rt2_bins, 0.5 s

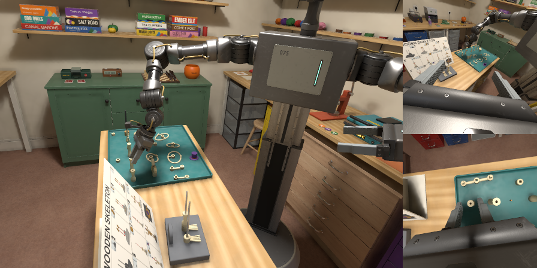R 482 -549 124, 38 -29 -88, -61 -79 0, 35. L 526 183 467, -13 -95 -28, -99 13 0, 110. Base. Camera 1179 77 726, -81 -36 -45, -44 89 8

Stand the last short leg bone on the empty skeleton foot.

0 130 129 97 130 130 130 174 128 128 128 128 128 128 0 128 128 128
